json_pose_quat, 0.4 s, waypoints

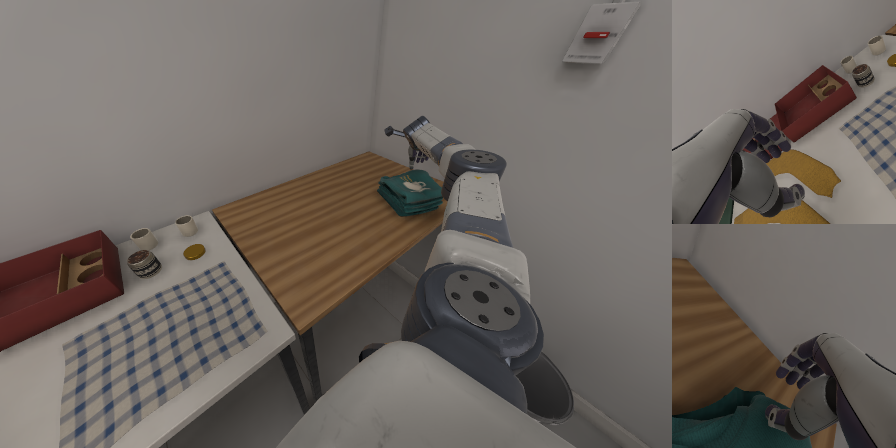R 383 -944 131, 4 -23 -97, 14 -96 23, 33, tips 15 22 124, 21 71 125, 4 71 125, -13 71 122, -28 74 110. L 484 265 267, 25 -6 -97, -94 22 -26, 41, tips 15 -18 124, 21 -75 126, 4 -75 125, -12 -75 121, -28 -77 109. Base. Head -52 40. Camera 102 -67 528, 47 -60 -64, -79 -62 0
{"right": {"position": [0.383, -0.944, 0.131], "rotation": [0.115, 0.991, 0.071, 0.011], "gripper": 0.033, "thumb": [0.015, 0.022, 0.124], "index": [0.021, 0.071, 0.125], "middle": [0.004, 0.071, 0.125], "ring": [-0.013, 0.071, 0.122], "little": [-0.028, 0.074, 0.110]}, "left": {"position": [0.484, 0.265, 0.267], "rotation": [0.082, -0.615, 0.778, -0.101], "gripper": 0.041, "thumb": [0.015, -0.018, 0.124], "index": [0.021, -0.075, 0.126], "middle": [0.004, -0.075, 0.125], "ring": [-0.012, -0.075, 0.121], "little": [-0.028, -0.077, 0.109]}, "base": [0.000, 0.000, 0.000], "head": [-0.908, 0.698]}

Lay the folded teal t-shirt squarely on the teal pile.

{"right": {"position": [0.383, -0.944, 0.121], "rotation": [0.112, 0.991, 0.076, 0.008], "gripper": 0.030, "thumb": [0.015, 0.025, 0.124], "index": [0.021, 0.069, 0.125], "middle": [0.004, 0.070, 0.125], "ring": [-0.013, 0.070, 0.122], "little": [-0.028, 0.073, 0.110]}, "left": {"position": [0.485, 0.264, 0.267]}}
